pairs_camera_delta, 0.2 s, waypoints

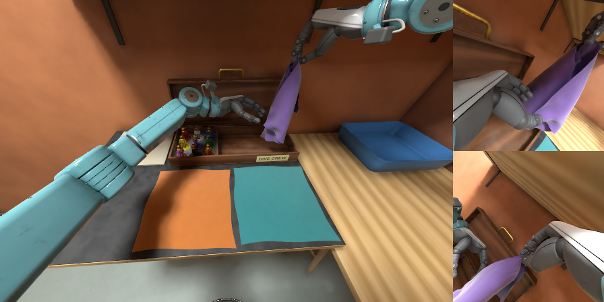R 183 -231 383, -28 31 91, -44 -88 17, 0, tips 14 44 122, 22 53 124, 4 54 124. L 106 -115 496, 86 52 -5, -42 62 -66, 40, tips 15 -20 124, 21 -74 125, 4 -75 125. Base. Head -3 43. Camera 427, 0 -73 -68

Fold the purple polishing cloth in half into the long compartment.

R: position x=+0 y=+0 z=+0 thumb thumb_x=+3 thumb_y=+10 thumb_z=-4 index index_x=-1 index_y=-8 index_z=-3 middle middle_x=+0 middle_y=-1 middle_z=-1 | L: position x=+16 y=+9 z=-1 rotation rx=-0.1 ry=+0.0 rz=+0.0 grip=-6 thumb thumb_x=+0 thumb_y=-2 thumb_z=+0 index index_x=+0 index_y=+4 index_z=+0 middle middle_x=+0 middle_y=+5 middle_z=+0 | base forward=+0 left=+0 turn_left=+0.0 | head pan=+0.0 tilt=-0.1
